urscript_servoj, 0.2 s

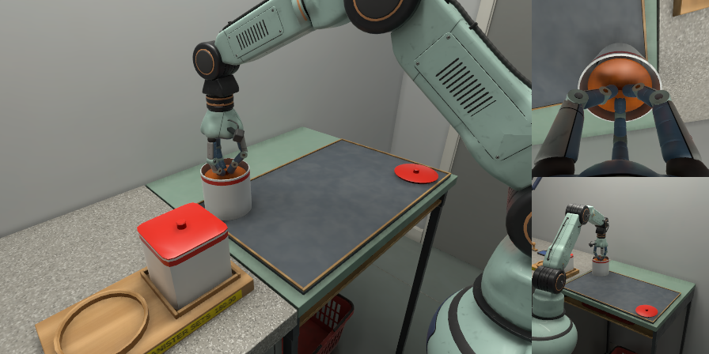R joints -13 33 75 -1 64 -33, 565 136 1031, 2 1 -100, 69 73 2, 9, tips 0 -13 145, 11 6 146, -11 6 146. Torso joints 284. Base. Camera -35 542 1393, 66 -59 -48, -68 -74 -3
servoj([-0.2327, 0.5711, 1.3076, -0.0228, 1.1184, -0.5756])
rq_move(238)
set_thumb([0.000, -0.013, 0.145])
set_index([0.011, 0.006, 0.146])
set_middle([-0.011, 0.006, 0.146])
set_torso([0.284])
set_base([0.000, 0.000, 0.0000])

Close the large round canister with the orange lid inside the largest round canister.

servoj([-0.2326, 0.5724, 1.3085, -0.0229, 1.1156, -0.5756])
rq_move(234)
set_thumb([0.000, -0.015, 0.145])
set_index([0.013, 0.007, 0.146])
set_middle([-0.014, 0.007, 0.146])
